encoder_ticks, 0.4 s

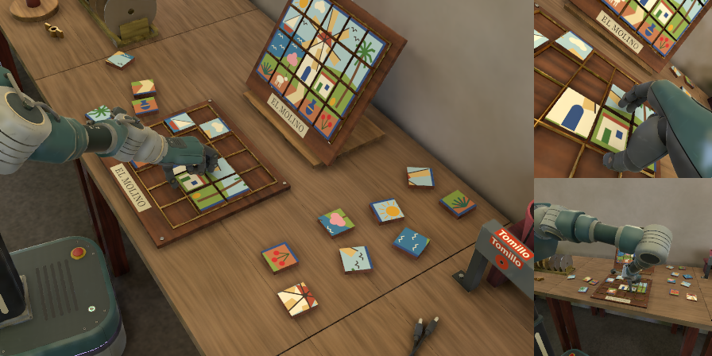R joints 46 80 -95 115 -10 -29 94, 423 -298 864, 15 3 -99, 98 14 15, 69, tips 14 5 125, 24 88 126, 6 89 126, -10 42 58, -22 40 53. Torso joints 808. Base. Camera 203 -1277 1848, 27 65 -71, 93 -37 1
2566,2957,968,3355,1931,1715,3113,69,14,5,125,24,88,126,6,89,126,-10,42,58,-22,40,53,808,0,0,2048

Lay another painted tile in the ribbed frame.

2573,3033,990,3374,2045,1650,3142,72,15,4,125,24,90,126,6,91,126,-10,41,64,-22,40,57,808,0,0,2048
